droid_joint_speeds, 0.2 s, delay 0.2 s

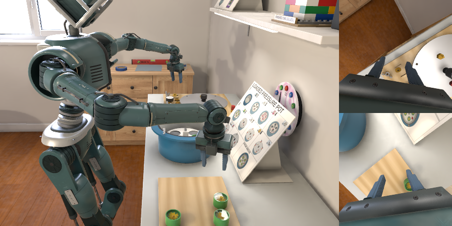R joints 80 40 -85 64 -89 77 -53, 596 -272 109, 8 18 -98, 97 -25 4, 58. L joints 91 83 -107 57 -87 66 29, 377 726 104, 11 18 -98, 82 -57 -1, 56. Torso joints 465. Base. Camera 534 -1089 635, -10 91 -39, 99 12 1

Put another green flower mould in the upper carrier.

[-0.14, 0.05, 0.07, -0.34, 0.04, -0.24, 0.44, 0.47, 0.00, 0.01, 0.00, 0.01, -0.01, 0.00, 0.01, 0.49, 0.000, 0.000, 0.000, 0.00]
